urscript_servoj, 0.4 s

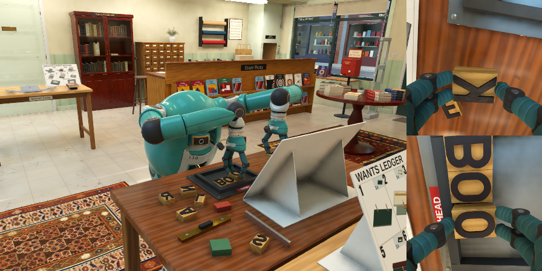R joints 114 54 -63 101 -86 99 73, 511 -86 50, 7 1 -100, -100 -2 -7, 45, tips 0 -31 145, 12 31 147, -12 32 147. L joints 129 59 -79 95 -72 93 -108, 521 110 89, 1 -1 -100, -99 -12 -1, 45, tips 0 32 145, 12 -31 146, -12 -31 146. Torso joints 368. Base. Camera 1309 -785 529, -79 54 -30, 56 83 2
servoj([1.9934, 0.9402, -1.0962, 1.7682, -1.5056, 1.7294, 1.2674]) # right
rq_move(163) # right
set_thumb([0.000, -0.031, 0.145]) # right
set_index([0.012, 0.031, 0.147]) # right
set_middle([-0.012, 0.032, 0.147]) # right
servoj([2.2516, 1.0305, -1.3790, 1.6559, -1.2644, 1.6303, -1.8873]) # left
rq_move(163) # left
set_thumb([0.000, 0.032, 0.145]) # left
set_index([0.012, -0.031, 0.146]) # left
set_middle([-0.012, -0.031, 0.146]) # left
set_torso([0.368])
set_base([0.000, 0.000, 0.0000])

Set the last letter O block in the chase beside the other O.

servoj([1.9838, 0.9517, -1.1287, 1.7774, -1.5163, 1.6919, 1.2594]) # right
rq_move(193) # right
set_thumb([0.000, -0.015, 0.141]) # right
set_index([0.012, 0.018, 0.144]) # right
set_middle([-0.012, 0.018, 0.144]) # right
rq_move(193) # left
set_thumb([0.000, 0.015, 0.141]) # left
set_index([0.012, -0.018, 0.144]) # left
set_middle([-0.012, -0.018, 0.144]) # left
